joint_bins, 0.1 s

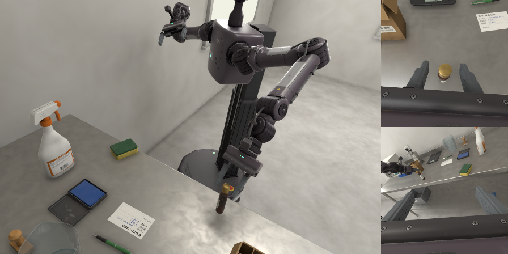R joints 50 57 -15 144 -58 8 -51, 367 -12 333, 32 90 -31, 82 -43 -39, 110. L joints 46 128 -77 99 -22 7 -65, 319 741 122, 55 38 -75, 57 -82 0, 54. Torso joints 725. Camera 600 1170 699, -25 -77 -59, -97 24 10

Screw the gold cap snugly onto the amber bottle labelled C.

128 128 128 128 128 128 128 255 128 128 128 128 128 128 128 125 128
